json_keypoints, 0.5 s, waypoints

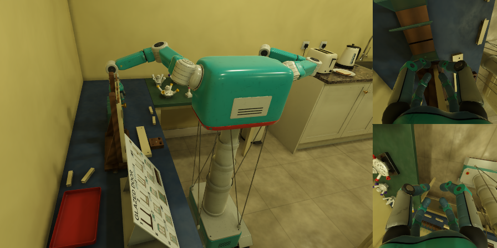R 412 -303 1041, 29 15 -95, -76 64 -13, 30, tips 0 -22 123, 22 0 123, 0 22 123, -21 0 123. L 367 578 933, -4 -10 -99, 58 -81 5, 26, tips 0 20 123, 19 0 123, 0 -20 123, -20 0 123. Base. Camera -881 546 1585, 80 -26 -55, -26 -96 7
{"right": {"points": [377.4, -320.2, 1154.6, 431.0, -318.5, 1044.3, 392.7, -286.5, 1037.7], "thumb": [0.0, -22.0, 123.4], "index": [22.1, 0.0, 123.4], "middle": [0.0, 21.7, 123.3], "ring": [-21.4, 0.0, 122.7]}, "left": {"points": [371.4, 589.8, 1052.6, 380.0, 559.6, 934.5, 353.2, 597.2, 932.0], "thumb": [0.0, 19.8, 123.3], "index": [19.4, 0.0, 123.4], "middle": [0.0, -19.9, 123.3], "ring": [-19.8, 0.0, 122.9]}, "base": [0.0, 0.0, 0.000]}

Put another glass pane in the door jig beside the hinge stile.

{"right": {"points": [377.6, -320.3, 1154.0, 431.1, -318.6, 1043.7, 392.8, -286.6, 1037.1], "thumb": [0.0, -22.1, 123.6], "index": [21.5, 0.0, 123.2], "middle": [0.0, 21.2, 123.3], "ring": [-21.5, 0.0, 122.6]}, "left": {"points": [333.1, 610.8, 1023.7, 350.2, 594.1, 903.9, 317.0, 626.2, 903.6], "thumb": [0.0, 19.3, 123.3], "index": [19.5, 0.0, 123.4], "middle": [0.0, -19.5, 123.2], "ring": [-19.6, 0.0, 123.8]}}
